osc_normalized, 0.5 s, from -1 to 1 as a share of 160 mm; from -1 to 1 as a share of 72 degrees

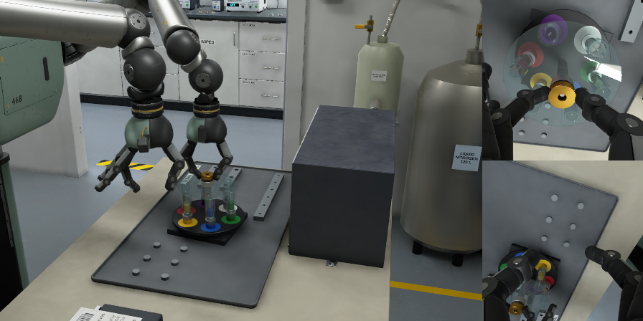R 558 -194 206, 0 0 -100, -91 -41 0, 49, tips 0 -34 144, 23 100 132, 0 32 146, -23 100 131. L 592 15 146, 0 0 -100, 99 14 0, 22, tips 0 21 144, 23 -80 144, 0 -20 146, -23 -79 145. Base. Camera 1036 -1080 670, -29 88 -38, 95 31 0

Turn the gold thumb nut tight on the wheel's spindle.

[0.000, 0.000, 0.000, 0.000, 0.000, 0.000, 0.22, 0.000, 0.000, 0.000, 0.000, 0.000, 0.000, 0.000, 0.000, 0.000, 0.000, 0.000, 0.000, 0.001, -0.001, -0.002, -0.001, -0.002, -0.827, 0.88, 0.000, 0.000, 0.000, 0.000, 0.000, 0.000, 0.000, 0.000, 0.000, 0.000, 0.000, 0.000, 0.000, 0.000, 0.000]
